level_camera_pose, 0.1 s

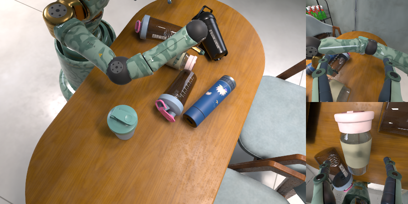R 129 691 513, -12 95 28, -42 21 -88, 83, tips 0 -50 96, 0 49 97. L 20 485 543, -8 37 -93, -100 1 9, 83, tips 0 50 96, 0 -49 97. Camera 794, 4 91 41, 100 -4 0
R532673378488595528458521412083t500500500i500500500 L505621386492537407400501509083t500500500i500500500

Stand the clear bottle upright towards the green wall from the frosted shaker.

R534684380
